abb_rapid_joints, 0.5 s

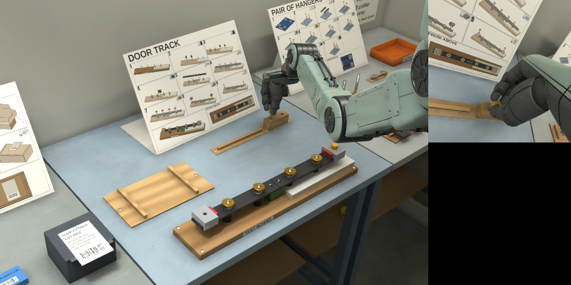R joints 19 43 50 5 -56 -8, 814 -220 927, 0 0 -100, 98 -22 0, 6, tips 20 44 148, 30 69 150, 8 70 150, -13 49 73. Torso joints 736. Base. Camera -367 664 1812, 71 -41 -57, -48 -88 4
MoveAbsJ [19.1,42.6,50.2,4.7,-56.0,-7.8], vmax, fine, tool0;
g_MoveTo 6.5;
Set_thumb [19.8,44.0,148.5];
Set_index [30.3,69.1,149.8];
Set_middle [7.7,70.1,149.7];
Set_ring [-13.4,48.5,73.5];
Set_torso [735.7];
Set_base [0.0,0.0,0.0];

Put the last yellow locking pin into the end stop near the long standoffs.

MoveAbsJ [17.1,35.0,70.1,4.8,-68.3,-7.8], vmax, fine, tool0;
g_MoveTo 0.0;
Set_thumb [21.6,62.2,142.0];
Set_index [28.6,59.7,146.3];
Set_middle [7.3,60.3,145.4];
Set_ring [-13.5,49.8,69.0];
